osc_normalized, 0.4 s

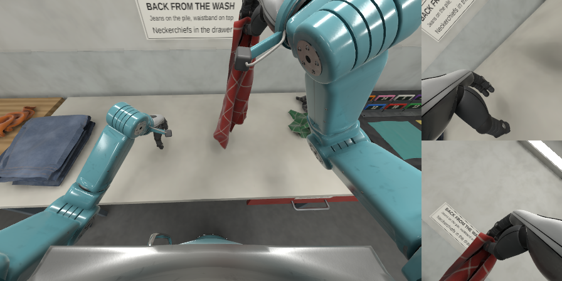R 493 -76 1342, 75 13 -65, 64 10 76, 0, tips 17 45 122, 23 57 125, 5 53 123. L 479 187 993, 1 0 -100, -100 -4 -1, 69, tips 15 -5 124, 21 -89 125, 4 -90 125. Base. Head 0 52. Camera 118 1 1435, 62 0 -79, 0 -100 0

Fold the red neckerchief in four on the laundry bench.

[0.000, 0.000, 0.000, 0.000, 0.000, 0.000, 1.00, 0.000, 0.000, 0.000, 0.000, 0.000, 0.000, 0.000, 0.000, 0.000, 0.000, 0.000, 0.000, 0.000, 0.000, 0.000, -0.45, 0.000, 0.000, 0.000, 0.000, 0.000, 0.000, 0.000, 0.000, 0.000, 0.002, 0.004, 0.000, 0.000, 0.000]
